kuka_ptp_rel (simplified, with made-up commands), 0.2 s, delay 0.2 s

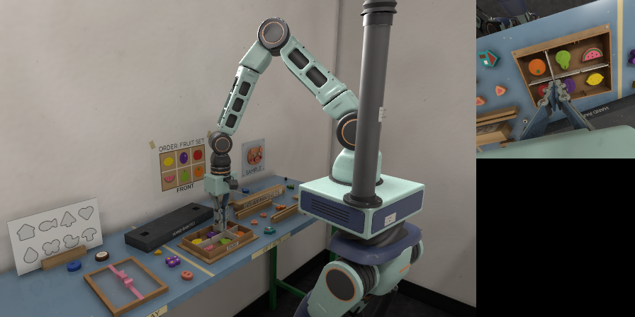R joints -23 40 20 121 -32 24 59, 342 263 843, 1 1 -100, -16 99 1, 1. Torso joints 399. Base. Camera -496 819 1333, 77 -58 -25, -60 -80 -1

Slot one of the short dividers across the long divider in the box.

PTP_REL {A1 0.04, A2 -0.05, A3 0.05, A4 0.02, A5 0.03, A6 0.04, A7 -0.03}
GRIP(12.0)
